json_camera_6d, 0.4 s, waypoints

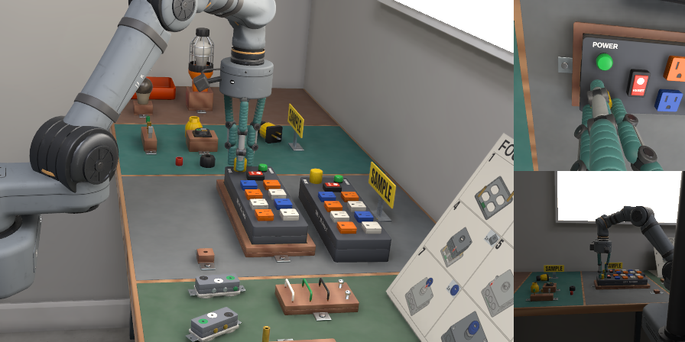R -32 -21 1592, -7 94 35, 86 23 -45, 23. Base. Camera 1425, 7 -94 -34
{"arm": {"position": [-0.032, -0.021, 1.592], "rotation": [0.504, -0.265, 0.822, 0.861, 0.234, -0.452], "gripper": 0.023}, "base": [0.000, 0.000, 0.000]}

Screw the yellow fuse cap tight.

{"arm": {"position": [-0.032, -0.020, 1.593], "rotation": [0.981, 0.005, 0.193, 0.178, 0.360, -0.916], "gripper": 0.000}, "base": [0.000, 0.000, 0.000]}
